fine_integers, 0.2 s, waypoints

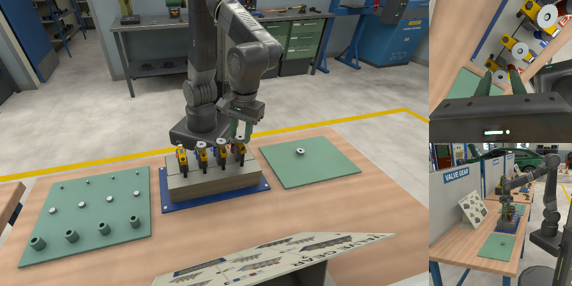R 320 281 167, -1 0 -100, -18 -98 0, 37. Base. Camera 819 437 561, -70 -34 -63, -43 90 -1
32036,28090,16657,31249,-2824,-100,3676,0,0,0

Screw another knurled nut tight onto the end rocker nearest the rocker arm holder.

32046,28078,16638,30939,5348,-87,3676,6,-5,-1
